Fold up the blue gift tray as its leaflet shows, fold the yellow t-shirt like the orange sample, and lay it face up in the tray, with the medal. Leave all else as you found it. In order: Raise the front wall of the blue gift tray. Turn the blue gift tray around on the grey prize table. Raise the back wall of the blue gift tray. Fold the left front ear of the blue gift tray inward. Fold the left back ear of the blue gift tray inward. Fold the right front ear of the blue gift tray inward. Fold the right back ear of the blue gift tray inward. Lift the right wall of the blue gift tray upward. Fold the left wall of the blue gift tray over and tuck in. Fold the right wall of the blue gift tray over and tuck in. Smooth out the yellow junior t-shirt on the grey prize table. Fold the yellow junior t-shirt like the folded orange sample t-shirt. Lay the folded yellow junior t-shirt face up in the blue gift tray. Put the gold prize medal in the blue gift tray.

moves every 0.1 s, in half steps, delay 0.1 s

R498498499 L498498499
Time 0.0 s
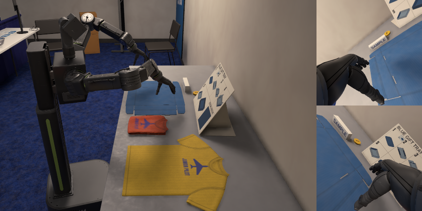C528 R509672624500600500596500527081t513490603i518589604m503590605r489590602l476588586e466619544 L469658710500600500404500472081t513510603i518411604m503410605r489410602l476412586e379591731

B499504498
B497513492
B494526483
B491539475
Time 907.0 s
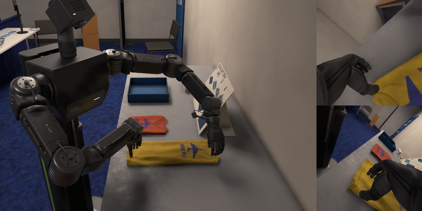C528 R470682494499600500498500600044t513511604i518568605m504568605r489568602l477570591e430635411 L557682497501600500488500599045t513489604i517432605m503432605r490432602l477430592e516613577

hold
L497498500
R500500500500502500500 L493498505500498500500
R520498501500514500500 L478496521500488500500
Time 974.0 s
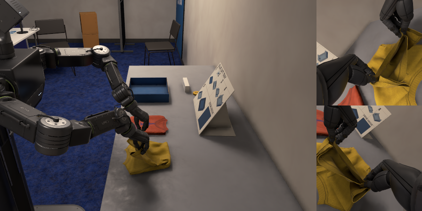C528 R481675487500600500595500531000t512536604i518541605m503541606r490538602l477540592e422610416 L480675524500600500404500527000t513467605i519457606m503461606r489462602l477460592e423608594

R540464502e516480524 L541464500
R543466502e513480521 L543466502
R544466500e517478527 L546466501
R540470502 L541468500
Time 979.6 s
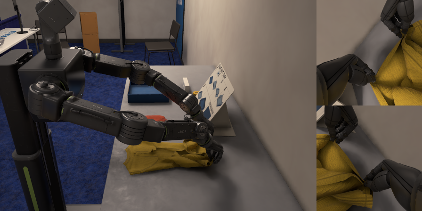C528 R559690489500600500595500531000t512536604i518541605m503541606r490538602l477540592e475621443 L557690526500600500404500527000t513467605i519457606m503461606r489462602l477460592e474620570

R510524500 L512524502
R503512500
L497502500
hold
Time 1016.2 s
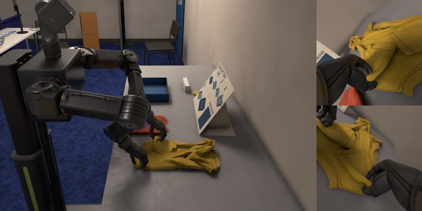C528 R478698490501600500598499482016t513524604i518552605m504554605r490553602l477553591e478606442 L498698539501600500405501532022t513478605i518443605m503443605r489446602l476446592e456619611

Rt500503500i500495500m500496500r500495500l500496500 Lt500495500i500504500m500504500r500505500l501505500
R497506500t500505500i500494500m500496501r500495500l500496500 Lt500495500i500504500m500504500r500505500l501505500
Rt500505500i500494500m500496501r500495500l500496500 Lt499495500i500504501m500504501r500505500l500505500
Rt500505500i500493499m500495500r500495500l500496500 L497504500t499495499i500504500m500504500r500505500l500505500
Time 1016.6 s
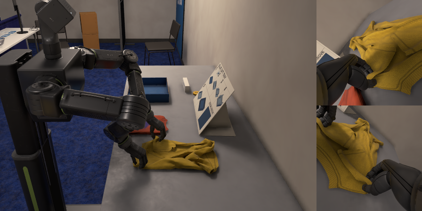C528 R478698490501600500598499482009t513527605i518548606m504550605r490548602l477549592e478606442 L498698539501600500405501532015t513474605i518446605m503447605r489452602l477451592e456619611

R496504499t500507500i500493499m500495500r500495500l500495500 Lt499494500i500505500m500505500r500505500l500505500
Rt500508499i500497499m500494499r500495500l500495500 Lt500494500i500506500m500505500r500506500l500505500
Rt500504499m500494500r500495500l500495500 Lt500494500i500506500m500505500r500506500l500504500
R498506499t501514496i499493498m500497499 Lt500492499i500507499m500506499
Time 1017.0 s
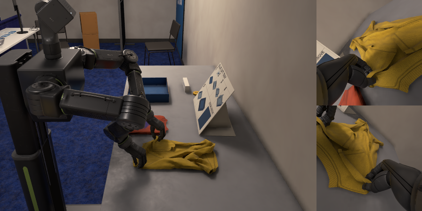C528 R478698491501600500598499482004t513528606i518544606m503546606r490542602l477543592e478606442 L498698539501600500405501532007t513470605i518451606m503451606r489458602l477458592e456619611

Rt503528488i498485494m500493496 Lt500494499i500508498m500506499
Rt505540478i497478490m501490494 Lt500496499i500504499m500506500
Rt506543474i497477488m501489494 Lt500485495i499507497m500503498r501499500
L499508502t502470487i498515494m501507496
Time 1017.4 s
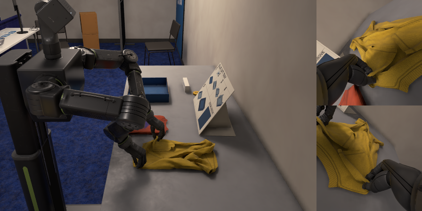C528 R478698490500600500598500482002t513529606i519542606m504544605r490539602l477540592e478606442 L498698539501600500405501532004t513471606i518454606m503455606r489462602l477460592e456619611

Lt505458477i498522490m501510494
Rt506543474 Lt506457474i499524488m501511494
Ri497477488 Lt506459474
Lr500501500
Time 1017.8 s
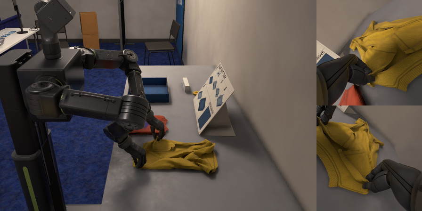C528 R478698491500600500598500482001t513530606i518543606m504544605r490538602l477540592e478606442 L498698539500600500405500532000t513466605i517454607m503455605r490461602l477460592e456619611

Lt505460474
Rm501488494
R498500499 L497504500
R498490499e500488503 L497492500e501490498
R498474499e500474500 L498476499e501474498
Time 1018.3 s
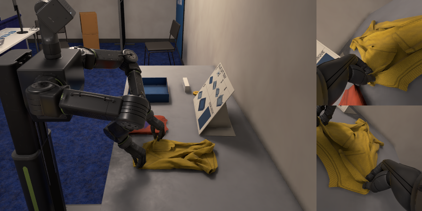C528 R478698491500600500598500482001t513530606i518543606m501544605r490538602l477540592e478606442 L498698539500600500405500532000t514466605i518454607m503455605r490462602l477460592e456619611

R498456499e500458500 L498458499e501458498
R497444497e500448497 L497444500e500450500
R496444499e500448497 L496444499e500450500
R497448500e500450500 L497448500e501450498
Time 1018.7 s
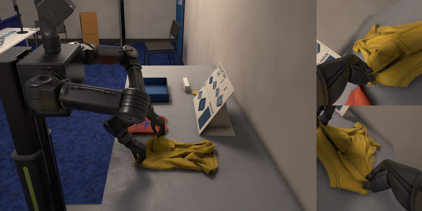C528 R478690490500600500598500482001t513530606i518543606m501544605r490538602l477540592e478600442 L498691539500600500405500532000t514466605i518454607m503455605r490462602l477460592e456613611

R500452500e500452500 L498450499e501452498
R500454500e500454500 L500454500e501454498
R498452499e498454499 L498452499m501511494e501454498
R497452497e500452500 L498452499e501452498
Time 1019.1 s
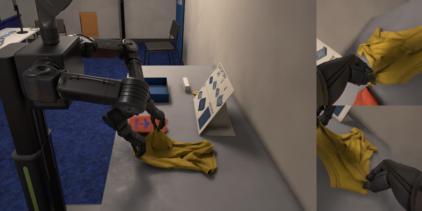C528 R478681491500600500598500482001t513530606i518543606m501544605r490538602l477540592e478589442 L498681539500600500405500532000t514466605i518453607m503455605r490462602l477460592e456602611

R497452497e500452500 L498450499e501452498
R498454499e500454500 L498454499e501454498
R498452499e500454500 L497452500e501454498
R498456499e500456500 L497456500e501456498
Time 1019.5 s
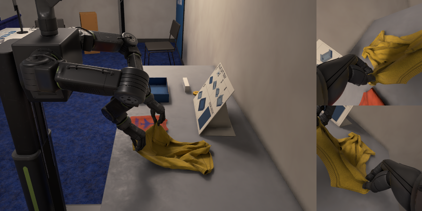C528 R478673490500600500598500482001t513530606i518543606m501544605r490538602l477540592e477581442 L498673539500600500405500532000t514466605i518453607m503455605r490462602l477460592e456594611

R497456500e500458500 L497456500e501458498
R497466500e500464503 L498464499e501462496
R497478500e500474503 Le502472494
R498490499
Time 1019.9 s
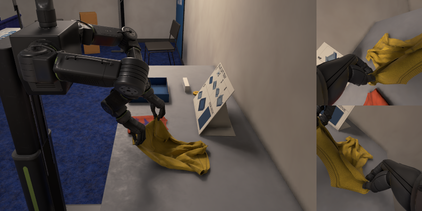C528 R478667491500600500598500482001t513530606i518543606m501544605r490538602l477540592e478576442 L498667539500600500405500532000t514466605i518453607m503455605r490462602l477460592e456589612

hold
hold
hold
hold
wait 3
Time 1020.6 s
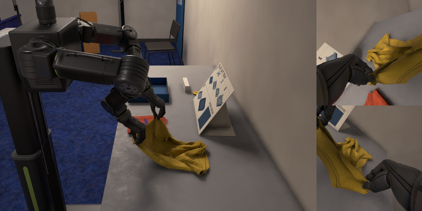C528 R478666491500600500598500482001t513530606i518543606m501544605r490538602l477540592e477574442 L498666539500600500405500532000t514466605i518453607m503455605r490462602l477460592e456587611

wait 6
R519480490500496500500 L512478492500496500500
R541462482500494500500t506543474 L527456486500492500500
R556448476500490500500 L538442482500490500500
R560446475500490500500e488428459 L541438479500490500500
R560444475500490500500e483436455 L541438479500488500500
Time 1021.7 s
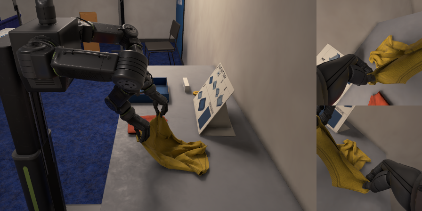C528 R483661488500600500599500485001t513530606i518543606m501544605r490538602l477540592e477568438 L502661538500600500404500529000t514466605i518453607m503455605r490462602l477460592e458584610

R562444476500490500500e476458441 L541438479500490500500
R562444476500490500500e471480432 L541438482500490500500
R562444476501490498500e466494422 L541438482500490500500
R560442475501490498500e465502427 L541436482500490497500
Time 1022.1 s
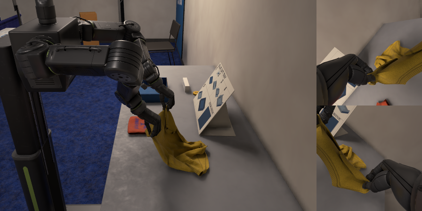C528 R494652484499600500600500491001t513530606i518543606m501544605r490538602l477540592e473560428 L509651534500600500403500523000t514466605i518454607m503455605r490462602l477460592e462578606

R559442476500490497500e467504436 L541436485501490496500
R559440479499490494500 L539436488499492494500
R555438484499492494500 L539436491499494494500
R554434488501494493500 L538434492499496494500e513466485
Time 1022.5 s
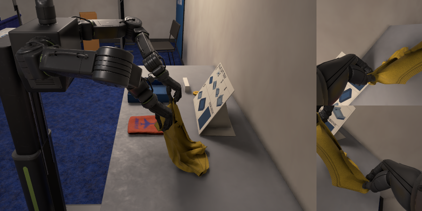C528 R505642480501600500600499497001t513530606i518543606m501544605r490538602l477540592e467559417 L517640532501600500401501517000t514466605i518454607m503455605r490462602l477460592e465573603

R553432489501494493500e489478494 L538434492499496494500e511466483
R553432489501494493500e488466493 L538436492499494494500e508468481
R553434487501494493500e488464495 L538436492498494493500e508472481
R551434488501494493500 L538436492499494492500
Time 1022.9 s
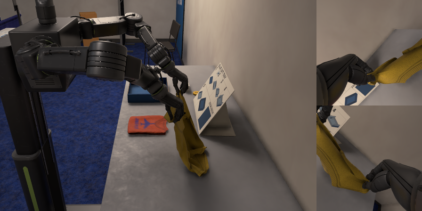C528 R517629478505600500600495501001t513530606i518543606m501544605r490538602l477540592e464552414 L525628530505600500401505514000t514465605i518453607m503455605r490462602l477460592e467566600

R551434488501494493500 L538434492499494492500
R553432489499494494500 L538434492
R553432489499494494500 L538434492499496494500
R553434489501494493500 L538434492499496494500
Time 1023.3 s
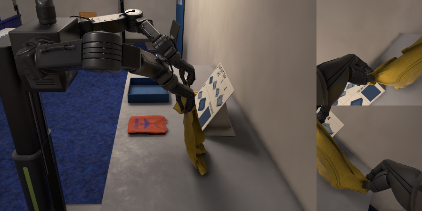C528 R526618476508600501600492505001t514530606i518543606m501544605r490538602l477540592e462547414 L532616528508600499401508511000t514465605i518453607m503455605r490462602l477460592e468562597

R551434488499494492500 L538434492499494492500
R551432488499494492500e498476512 L538434492499494492500e509472474
R551432488499494492500 L538434492499494492500e507470472
R549432491501494493500 L535434495499496492500
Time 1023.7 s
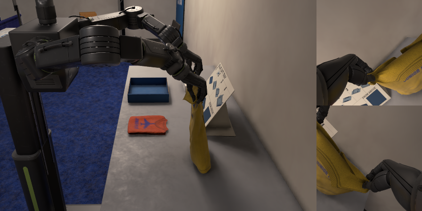C528 R535608474512599501599488508001t514530606i518543606m501544605r490538602l477540592e462545414 L539607527512599499401512508000t514465605i518453607m503455605r490462602l477460592e469558594

R548430493501496493500 L533432498499498492500
R545426496501498493500 L530432501499500492500
R543424499500500490500 L530430501499500492500
R541424500500500490500 L529432503499500492500
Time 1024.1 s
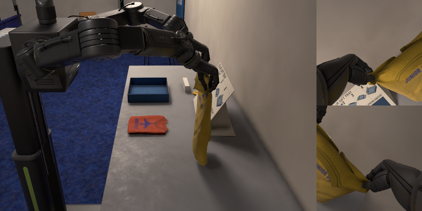C528 R544596473515599502598485511001t514530606i518544606m501544606r490538602l477540592e461541416 L545595526516599499402516506000t514465605i518453607m503455605r490462602l477460592e470554590

R537430499500500490500e506482524 L527434502499500492500
R526450500 L517454501
R511472499 L507474501i497525487
hold
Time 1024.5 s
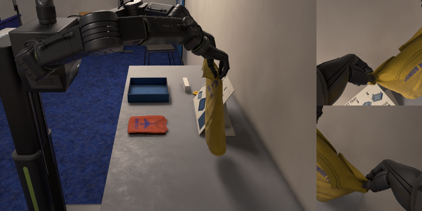C528 R551584473520598502597480511001t514530605i518544606m501544606r490538602l477540592e462538419 L551584527520598499402520506000t514465605i518453607m503455605r490462602l477460592e470550588

L499496502
hold
hold
hold
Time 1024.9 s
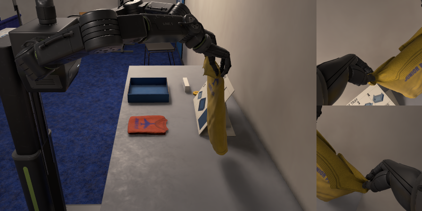C528 R552583473521598502597479511001t514530605i518544606m501544606r490538602l477540592e462538420 L551583527521598499402521506000t514465605i518453607m503455605r490462602l477460592e470550588

hold
hold
hold
hold
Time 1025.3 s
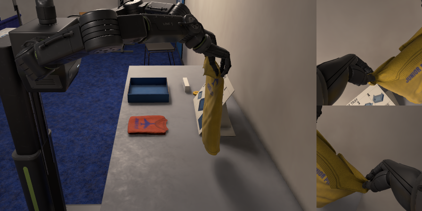C528 R552583473521598502597479511001t514530605i518544606m501544606r490538602l477540592e462538420 L551583527521598499402521506000t514465605i518453607m503455605r490462602l477460592e470550588

hold
hold
hold
hold
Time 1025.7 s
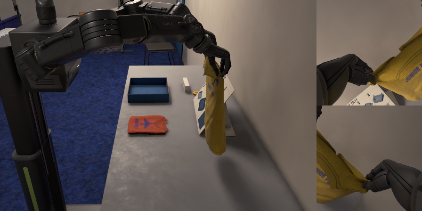C528 R552583473521598502597479511001t514530605i518544606m501544606r490538602l477540592e462538420 L551583527521598499402521506000t514465605i518453607m503455605r490462602l477460592e470550588

hold
hold
hold
hold
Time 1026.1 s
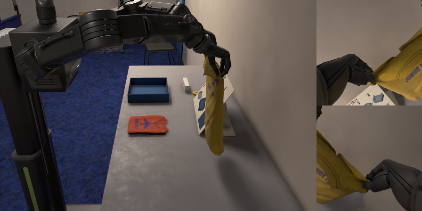C528 R552583473521598502597479511001t514530605i518544606m501544606r490538602l477540592e462538420 L551583527521598499402521506000t514465605i518453607m503455605r490462602l477460592e470550588

hold
hold
hold
hold
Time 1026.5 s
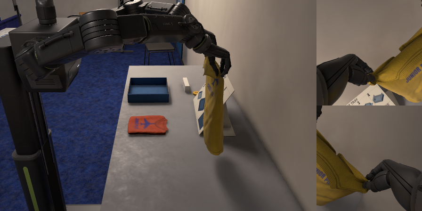C528 R552583473521598502597479511001t514530605i518544606m501544606r490538602l477540592e462538420 L551583527521598499402521506000t514465605i518453607m503455605r490462602l477460592e470550588

hold
hold
hold
hold
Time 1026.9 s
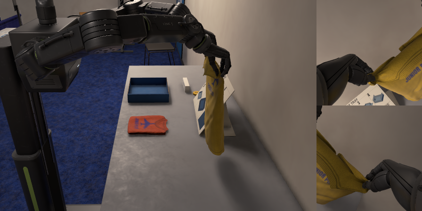C528 R552583473521598502597479511001t514530605i518544606m501544606r490538602l477540592e462538420 L551583527521598499402521506000t514465605i518453607m503455605r490462602l477460592e470550588

hold
hold
hold
hold
hold
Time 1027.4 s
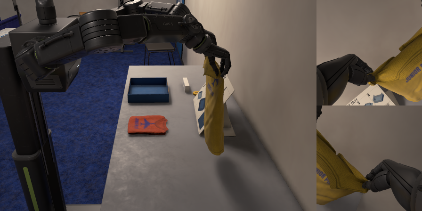C528 R552583473521598502597479511001t514530605i518544606m501544606r490538602l477540592e462538420 L551583527521598499402521506000t514465605i518453607m503455605r490462602l477460592e470550588

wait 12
R514518502 L513518500
R530538501500500503500 L530538501500500503500
R543552502499502504500 L543554502e518528466
R547556500499502504500 L547556503500500503500
R543556502 L543558502500500503500
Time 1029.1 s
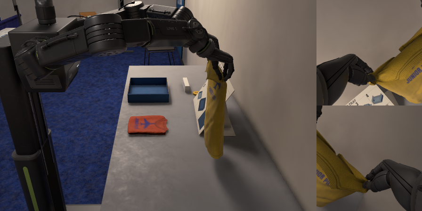C528 R556589473519598502598481511001t514530605i518544606m501544606r490538602l477540592e465541423 L555589527519598499402519506000t514465605i518453607m503455605r490462602l477460592e472553585

R534558500500500503500 L532558503500500503500
R516560500500500503500 L514562502500500503500
R497564500499500504500e514526514 L496564502500500503500
R476562501e506518499 L476564501500500503500
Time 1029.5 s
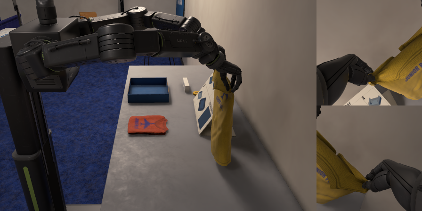C528 R563600473516599502598484510001t514530605i518544606m501544606r490538602l477540592e470549427 L562601527517599499402517506000t514465605i518453607m503455605r490462602l477460592e474560580

R462560502497500503500e500516490 L462560499500500503500
R452554502499500504500e495516481 L450554500502500504500
R448552501e494512479 L448552501501500506500
R444550498501500506500e494508482 L446550499501500506500
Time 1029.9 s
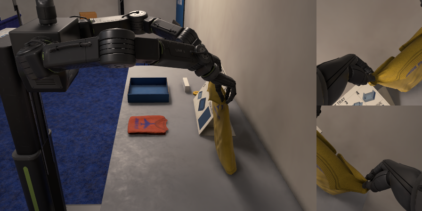C528 R557611473514599501598486511001t514530605i518544606m501544606r490538602l477540592e469550424 L556611527515599500401515506000t514465605i518453607m503455605r490462602l477460592e473563584

R444550498e494510482 L445550501501500506500
R443550500501500506500 L445550501501500506500
R443550500498500506500 L445550501501500506500
R443552500499500507500 L446550499501500506500e493516518
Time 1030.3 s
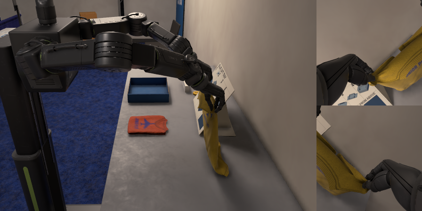C528 R549619473512599501599488511001t514530606i518544606m501544606r490538602l477540592e468551421 L548619527512599500401512506000t514465605i518453607m503455605r490462602l477460592e472566588

R445552501e495530481 L445550501501500506500e497516516
R445550501501500506500e495540478 L443552500501500506500e494518513
R446550499499500504500e492540475 L443552500501500506500
R446550499499500504500 L446550499501500506500
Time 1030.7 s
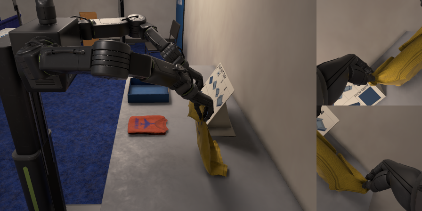C528 R540628473509600501599491511001t514530606i518544606m501544606r490538602l477540592e467556417 L539628527509600500401509506000t513465605i518453607m503455605r490462602l477460592e471569591

R445550501499500504500 L446550499499500507500
R443550500499500507500 L446550499
R445550501 L445550501501500506500
R445550501501500506500 L445552501501500506500
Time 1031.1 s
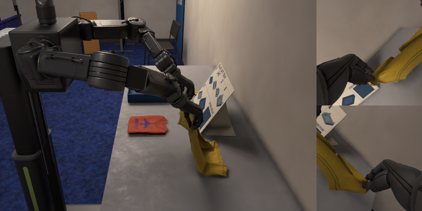C528 R530637472506600500599494510001t514530606i518544606m501544606r490538602l477540592e465561413 L530637526506600500400506506000t513465605i518453607m503455605r490462602l477460592e470573593

R446552499501500506500 L445550501501500506500
R446550499499500504500e497524495 L444552498501502506500e496526502
R444550498498500506500 L444550498501500506500e496524502
R443550500498500506500 L446550499501500506500e496524502
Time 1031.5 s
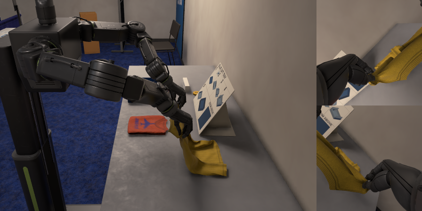C528 R521646472503600500599497510001t514531605i518544606m501544606r490538602l477540592e464567411 L520646526503600500400503506000t514464605i518453607m503455605r490462602l477460592e469578595

R445550501499500507500 L445550501501500506500e493528505
R443548500 L443548500501500506500e494528501
R443548500501500506500 L442548501501500506500
R440546500 L442548501501500506500
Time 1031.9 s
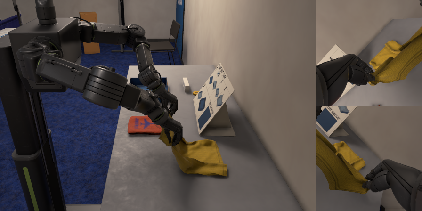C528 R511656472499600500599501510001t514531605i518544606m501544606r490538602l477540592e463572409 L509656526499600500400499506000t514464605i518453607m503455605r490462602l477460592e467584595

R442546501501500506500 L442548501
R442546501499500504500e488544493 L443546500499500504500t505462475
R442546501499500504500e483548489 L442546498501500506500
R442546498499500504500 L442546498501500506500
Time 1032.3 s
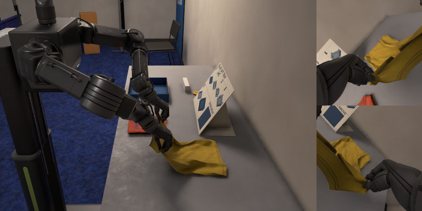C528 R502664472497600500599503510001t514531605i518544606m501544606r490538602l477540592e462577408 L501664526497600500400497506000t514464605i518453607m503455605r490462602l477460592e466588596

R442546498501500506500 L442546498501500506500
R442548498501500506500 L442548501e491530495
R442548501499500504500 L442548501501500506500
R442546501499500504500 L442546501
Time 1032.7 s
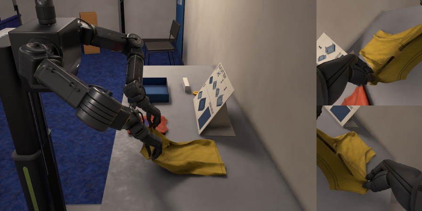C528 R492672472494600500599506510001t514531605i518544606m501544606r490538602l477540592e459585407 L491672525494600501400494506000t514464605i518453607m503455605r490462602l477460592e464594595

R442546501499500504500 L440546500501500506500
R443546500501500506500 L442546498
R444544498499500504500e480542499 L446544499501500506500
R460530498e481534497 L462532499
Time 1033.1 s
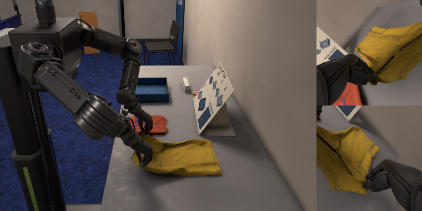C528 R481681472491600499599509510001t514531605i518544606m501544606r490538602l477540592e456593407 L480681525491600501401491506000t514464605i518453607m503455605r490462602l477460592e461602594

L479516501
hold
R499500502
R499500502 L499498502
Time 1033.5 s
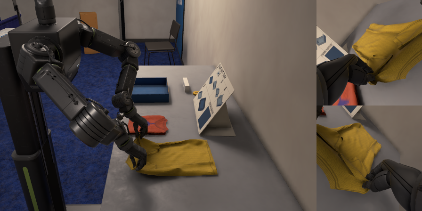C528 R477684471490599499599510510001t514531605i518544606m501544606r490538602l477540592e454596406 L476684525489599501401489506000t514464605i518453607m503455605r490462602l477460592e461604594

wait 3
L499498502
hold
hold
L497498500
hold
R492502501 L492502501
R482508500500500503500 L482508500
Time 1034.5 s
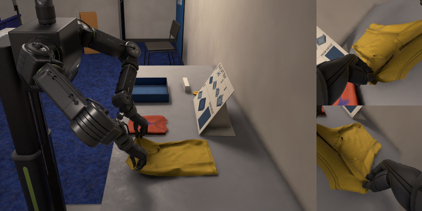C528 R477684471490599499599510510001t514531605i518544606m501544606r490538602l477540592e454596407 L476684525489599501401489506000t514464605i518453607m503455605r490462602l477460592e461603594

R472514500 L470514501499502502500e497508497
R467518499499498504500 L466518500500502503500
R467518499499498504500 L466518500
R469518500499498504500 L467518502500500503500
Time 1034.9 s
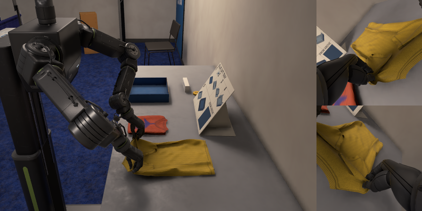C528 R472687471488599498599512511001t514531605i518544606m501544605r490538602l477540592e453598406 L471687525488599501401488507000t514464605i518453607m503455605r490462602l477460592e460606593

R476522501 L473522501500500503500
R484530500500500503500 L486530501
R494534501 L494534501
R500536500 L500538500
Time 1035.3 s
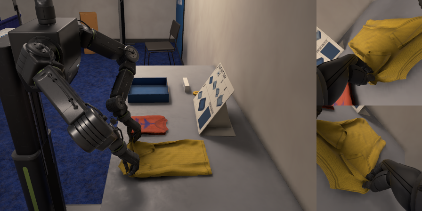C528 R469691471486599498598514511001t514531605i518544606m501544605r490538602l477540592e452600407 L468691525487599501401487507000t514464605i518453607m503455605r490462602l477460592e458608593

R502528501e504512514 L502530501
R500516500e505506509
L499506502
hold
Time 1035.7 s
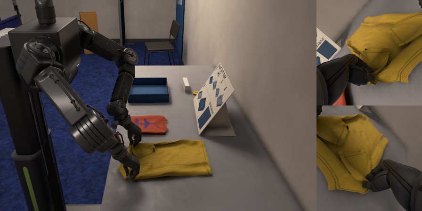C528 R470696471486599499598514511001t514531605i518544606m501544605r490538602l477540592e452603409 L468696525487599501401487507000t514464605i518453607m503455605r490462602l477460592e457611591

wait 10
R499502502t504539478i497479489m503491495r499502500l499502501 L497502500499500502500t504465478i498522489m501509495r499498500l500498500
Rt501520491i499494497m502501498r499510501l497508502 L497504500t501485492i499507496m500498498r499490501l498491502
R497504503t499493499i500515500m501517500r498523501l498521501 Lt499514500i500488499m500488500r498478501l498478501
Rt498479499i499520500m501522500r500526500l501526499 L499504502t499525500i500483499m500479500r500474500l501473499
